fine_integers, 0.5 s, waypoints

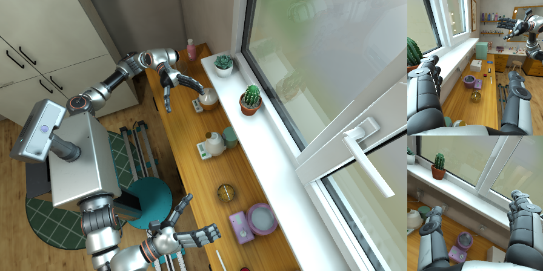R 436 -388 628, 96 25 -8, 26 -84 49, 126, tips 0 -75 145, 23 74 147, 0 74 147, -23 74 147. L 525 37 583, 21 -98 -7, -98 -20 -9, 126, tips 0 76 145, 23 -74 147, 0 -74 147, -23 -74 147. Base. Camera 464 -463 1322, 9 40 -91, 94 -35 -6
43646,-38826,62845,20321,8167,20051,12610,0,-7536,14506,2303,7364,14674,0,7364,14674,-2303,7364,14674,52502,3743,58348,13814,-12226,13849,12610,0,7576,14485,2303,-7409,14653,0,-7409,14653,-2303,-7409,14653,0,0,0

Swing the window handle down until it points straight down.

58029,-41134,77071,17134,9507,17032,12610,0,-7528,14510,2303,7361,14675,0,7361,14675,-2303,7361,14675,52514,3715,58376,13813,-12234,13851,12610,0,7576,14485,2303,-7410,14652,0,-7410,14652,-2303,-7410,14652,0,20,-3
